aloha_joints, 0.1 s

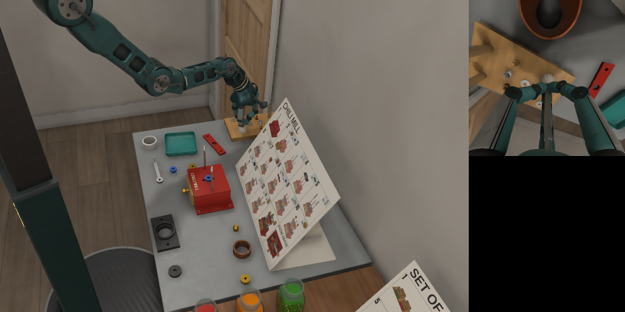R joints -3 30 54 -21 -49 -147, 604 -1 58, 0 0 -100, -93 37 0, 2, tips 0 -9 152, 9 5 152, -7 4 152. Torso joints 812. Base. Camera -179 -985 1025, 45 59 -67, 81 -59 3
[-0.055, 0.525, 0.951, -0.365, -0.858, -2.560, 0.01, 0.000, -0.009, 0.152, 0.009, 0.005, 0.152, -0.007, 0.004, 0.152, 0.812, 0.000, 0.000, 0.000]

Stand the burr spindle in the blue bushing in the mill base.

[-0.055, 0.520, 0.981, -0.358, -0.881, -2.571, 0.01, 0.000, 0.005, 0.144, -0.009, -0.006, 0.139, 0.011, -0.006, 0.140, 0.812, 0.000, 0.000, 0.000]
